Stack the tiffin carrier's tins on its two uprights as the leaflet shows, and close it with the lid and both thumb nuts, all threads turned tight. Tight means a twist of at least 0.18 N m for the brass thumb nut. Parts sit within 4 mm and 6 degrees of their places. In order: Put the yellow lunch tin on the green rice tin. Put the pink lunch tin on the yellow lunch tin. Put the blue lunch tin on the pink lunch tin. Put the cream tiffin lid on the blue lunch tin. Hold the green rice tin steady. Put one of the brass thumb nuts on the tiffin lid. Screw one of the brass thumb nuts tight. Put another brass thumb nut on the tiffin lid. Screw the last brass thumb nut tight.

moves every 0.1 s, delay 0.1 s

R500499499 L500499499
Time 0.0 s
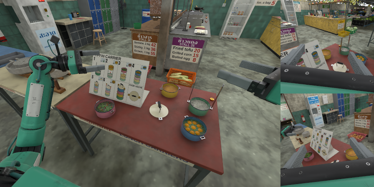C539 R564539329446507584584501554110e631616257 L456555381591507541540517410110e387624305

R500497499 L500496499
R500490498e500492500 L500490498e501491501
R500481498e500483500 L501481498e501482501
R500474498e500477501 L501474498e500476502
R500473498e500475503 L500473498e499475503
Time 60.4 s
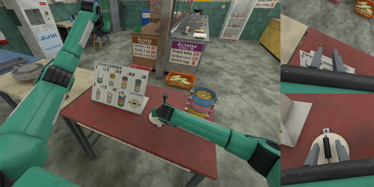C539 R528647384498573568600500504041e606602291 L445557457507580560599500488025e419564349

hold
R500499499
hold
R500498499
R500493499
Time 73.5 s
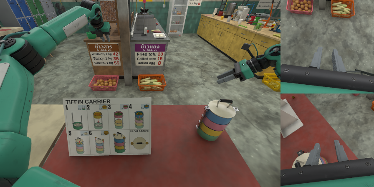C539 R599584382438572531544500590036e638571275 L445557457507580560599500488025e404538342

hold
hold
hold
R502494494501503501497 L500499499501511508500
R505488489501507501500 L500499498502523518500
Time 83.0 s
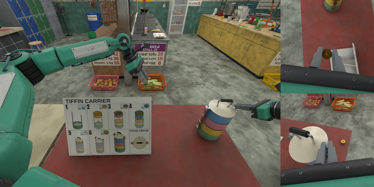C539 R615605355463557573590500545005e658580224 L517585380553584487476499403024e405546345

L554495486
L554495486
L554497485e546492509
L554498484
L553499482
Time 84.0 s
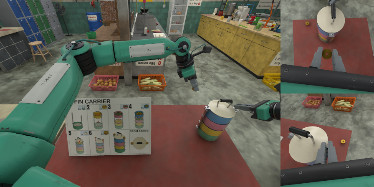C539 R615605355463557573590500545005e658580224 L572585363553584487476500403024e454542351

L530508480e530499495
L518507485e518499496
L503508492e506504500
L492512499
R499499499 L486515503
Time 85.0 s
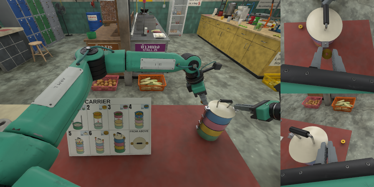C539 R615605355463557573590500545005e658580224 L577599357553584487476500403024e456547351

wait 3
L498499500
hold
hold
L498499499
hold
hold
L507500499
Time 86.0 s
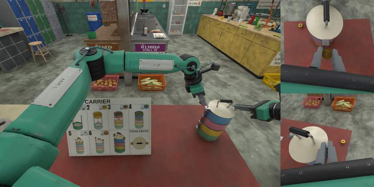C539 R615605355463557573590500545005e658580224 L577599357553584487476500403024e455547351

L515501498
L519502497
L517501498
L511502499
L505504499
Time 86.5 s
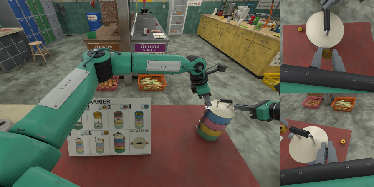C539 R615605355463557573590500544005e658580224 L585600357553584487476500403024e464548350

L501506499
L500506499
L499506499
L499506499
hold
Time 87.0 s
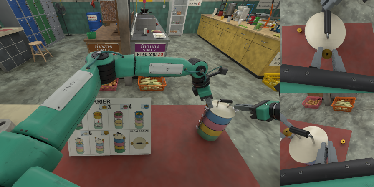C539 R615605355463557573590500545005e658580224 L586604357553584487476500403024e465550350

hold
L499500499
hold
L499500499500499500510
L499500499500499500506
L499500499500500500500
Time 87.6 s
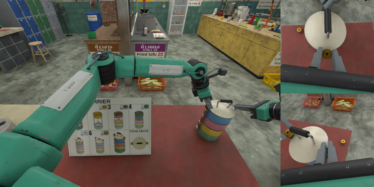C539 R615605355463557573590500545005e658580224 L586604357553584487477500403031e465551350

hold
L498498500501500503500
L498497500502500508500
L498497499503500513500
L498497499504500515500
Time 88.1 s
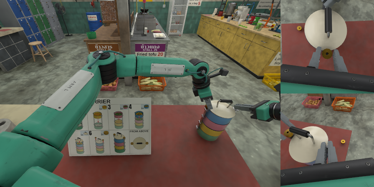C539 R615605355463557573590500545005e658580224 L586604357544589489477500403030e470547348

L498496500504500516500
L497495501504500517500
L497495500505500517500
L497495500505500517500
L497495499504500516500
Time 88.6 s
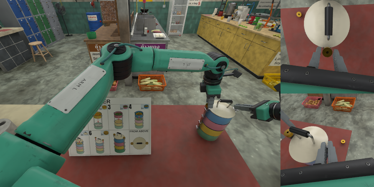C539 R615605355463557573590500544005e658580224 L585602357514599496477500403030e485539341

L497495500504500514500
L498496500503497510500
L498495500501492504500
L498495499501480501500
L498497499501464500500
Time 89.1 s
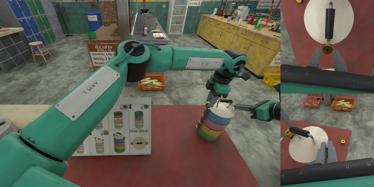C539 R615605355463557573590500545005e658580224 L584600357500600500491500400030e493537336

L499499499500454500500e505495495
L499500499500451500500
L499499499501451500500
L499499499501451500500
L498499499500450500500
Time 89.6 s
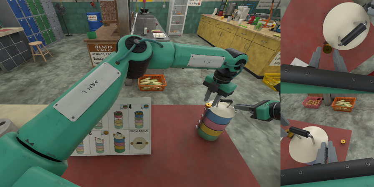C539 R615605355463557573590500545005e658580224 L584600357500600500565500424030e494533334

L499499499500450499500
L499499500501451500500
L498499499500451500500
L498499499500450500500
L498499500500450500500e506493493
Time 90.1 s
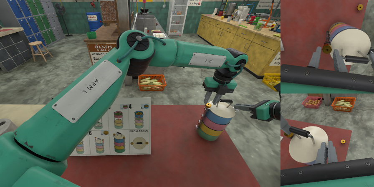C539 R615605355463557573590500545005e658580224 L584600357500600500600500506030e495530332

L499498499501451500500
L499498499501451500500
L499499499500451500500e505500497
L499499499500450500500e503505500
L498503499500458500500
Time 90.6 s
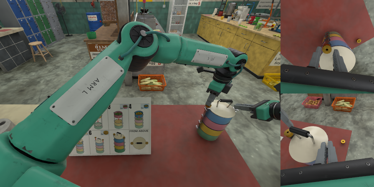C539 R615605355463557573590500545005e658580224 L584600357500600500548500588030e496526330

L498509499500473500500
L499511499500486500500
L499510499
L498505500
L498502500
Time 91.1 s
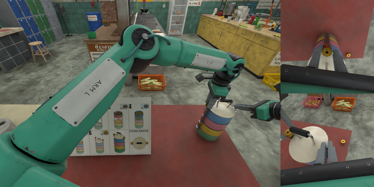C539 R615605355463557573590500545005e658580224 L584605357500600500523500597030e497528330

hold
L499499499
L499498499500500500470
hold
L499499499
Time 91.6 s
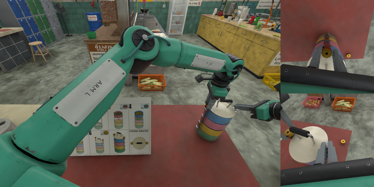C539 R615605355463557573590500544005e658580224 L584605357500600500523500597024e497528330

hold
L499499499500508500500
L499499499500522500500
L499499499500536500500
L499499499500546499500
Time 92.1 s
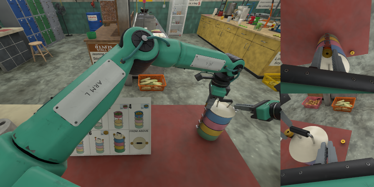C539 R615605355463557573590500545005e658580224 L584605357500600500558500581024e497530331

L499499499499551499500
L499499499499552500500
L499499499500552500500
L499499498500553500500
L498499499499553500500
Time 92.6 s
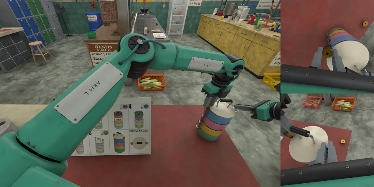C539 R615605355463557573589500545005e658580224 L584605357500600501600500508024e495534334

L498499499499552500500
L498499499499552500500
L499499499499553500500
L499499499500553500500
L498499499500552500500e502507501
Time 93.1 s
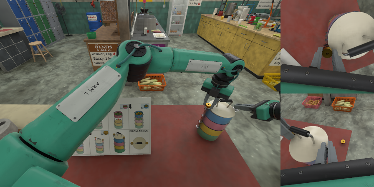C539 R615605355463557573589500545005e658580224 L584605357500600500562500422024e494538336

L498499499499552500500
L498498499499552500500
L498498499500552500500
L498498499499553500500
L498498499499553500500
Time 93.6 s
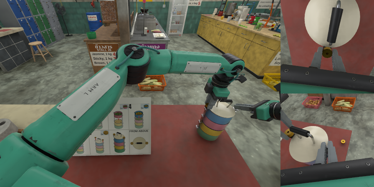C539 R615605355463557573590500545005e658580224 L584605357500600500462500408024e493541337

L498498499499552500500
L498498499499552500500
L499498499499553500500e503503498
L499498499500552500500
L499499499500552500500
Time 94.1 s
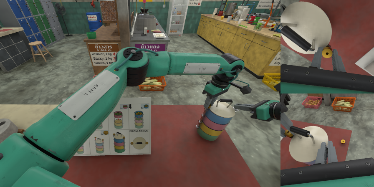C539 R615605355463557573590500544005e658580224 L584605357500600500405500470024e493543337

L499499499500553500500
L499499499499553500500
L499499499499552500500
L499499499500552500500
L499499499500549500500
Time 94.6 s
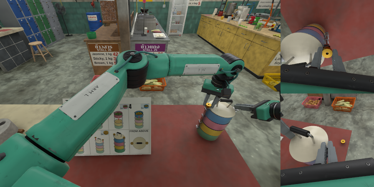C539 R615605355463557573590500544005e658580224 L584605357500600500421500562024e493546338

L499499499500543500500
L499499498500530500500
L499499498500514500500
L499499499500504500500
hold
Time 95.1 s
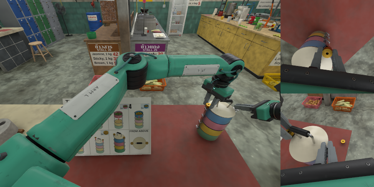C539 R615605355463557573590500544005e658580224 L584605357500600500456500590024e493547338

hold
L499499498500500500510
L499499499500500500506
hold
hold
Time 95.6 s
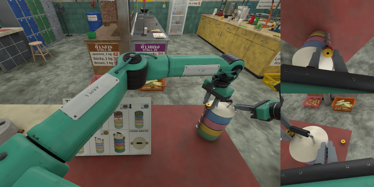C539 R615605355463557573589500545005e658580224 L584605357500600500457500590030e493547338

L498494499500497500500
L499484499500492500500
L499482499500479500500
L499490499500462500500
L498497500500450500500
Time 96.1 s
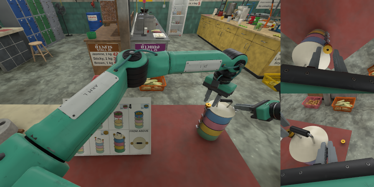C539 R615605355463557573590500545005e658580224 L584600357500600500431500572030e493544338

L498499500501447500500
L499499499501447500500e502495497
L499499499500446499500
L499499499500446499500
L498500500500446500500
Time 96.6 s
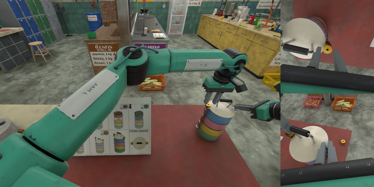C539 R615605355463557573590500545005e658580224 L584600357500600500402500481030e493542337

L499499499501446500500
L499499499501447500500
L498499499500447500500
L498499500500446500500e504494496
L498498500500446500500
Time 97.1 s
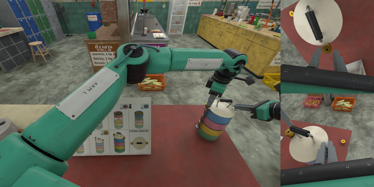C539 R615605355463557573590500545005e658580224 L584601357500600500462500407030e493539336

L499498499501447500500
L499499499501447500500
L499499499500446500500
L498499499500446500500
L498500499501446500500
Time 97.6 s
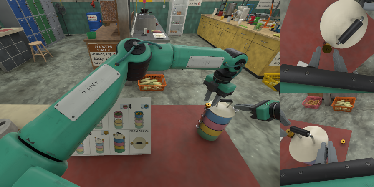C539 R615605355463557573590500545005e658580224 L584600358500600500557500418030e494536335

L499499499501447500500
L499499499500447500500
L499499499500446500500
L498499500501446500500e505492494
L499499499501447500500
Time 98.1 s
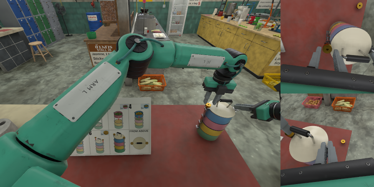C539 R615605355463557573590500545005e658580224 L584600358500600500599500513030e495532333

L499498499500447500500
L498499499500446500500
L498499500500446500500
L499499499501446500500
L499499499501446500500
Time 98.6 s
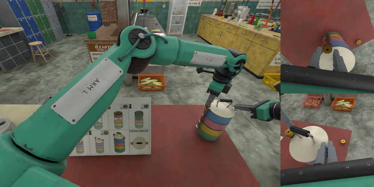C539 R615605355463557573590500545005e658580224 L584600358500600500552500586030e496527331

L498502499500456500500
L498508500500472500500
L498512500500485500500
L499510499
L499506499
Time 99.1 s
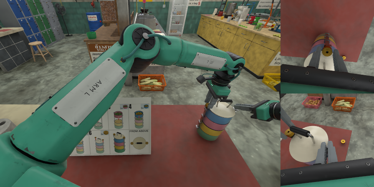C539 R615605355463557573590500545005e658580224 L584605357500600500506500600030e497527330

hold
hold
L498499499500500500470
hold
hold
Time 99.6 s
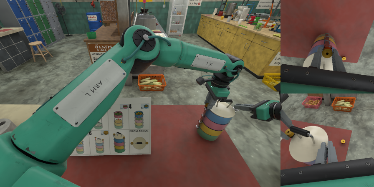C539 R615605355463557573589500545005e658580224 L584606357500600500506500600024e497528330

hold
L499499499500503500500
L499499499500516500500
L499499499500531500500
L499499499500543500500
L499499499499550500500
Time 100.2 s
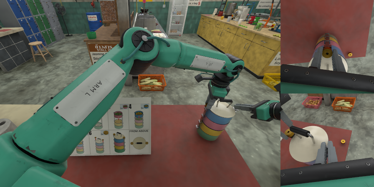C539 R615605355463557573589500545005e658580224 L584606357500600500554500584024e497530331

L499499499499553500500
L498499499499555500500
L498499499499555499500e500509504
L498499499499554500500
L499499499499554500500
